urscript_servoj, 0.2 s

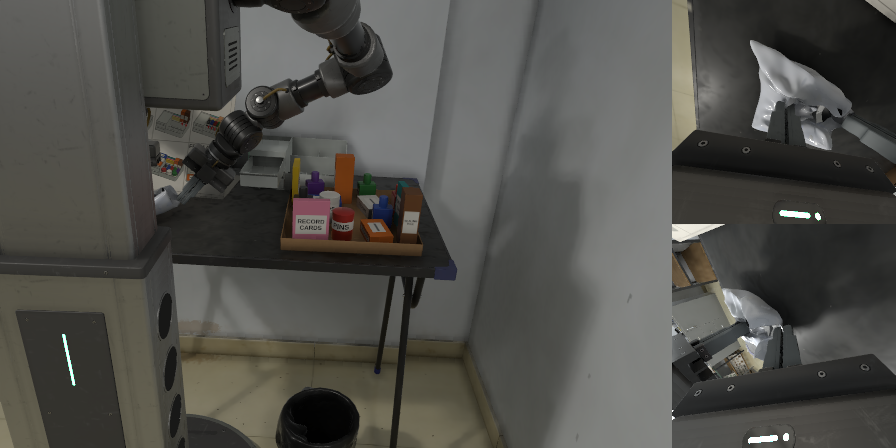R joints 66 25 -112 105 -24 -12 -31, 387 2 771, -4 64 -76, 5 -76 -65, 2. L joints 76 14 -113 111 -69 -21 10, 378 105 778, 0 -1 -100, 7 -100 1, 2. Torso joints 760. Base. Camera -674 -302 1193, 91 -5 -41, -2 -100 6
servoj([1.1505, 0.4355, -1.9578, 1.8258, -0.4188, -0.2073, -0.5451]) # right
rq_move(251) # right
servoj([1.3331, 0.2360, -1.9744, 1.9323, -1.2059, -0.3725, 0.1725]) # left
rq_move(251) # left
set_torso([0.760])
set_base([0.000, 0.000, 0.0000])

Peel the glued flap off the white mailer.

servoj([1.1554, 0.4551, -1.9615, 1.8365, -0.4238, -0.2037, -0.5503]) # right
rq_move(255) # right
servoj([1.3350, 0.2351, -1.9776, 1.9322, -1.2134, -0.3692, 0.1756]) # left
rq_move(254) # left
set_base([0.000, 0.000, 0.0002])
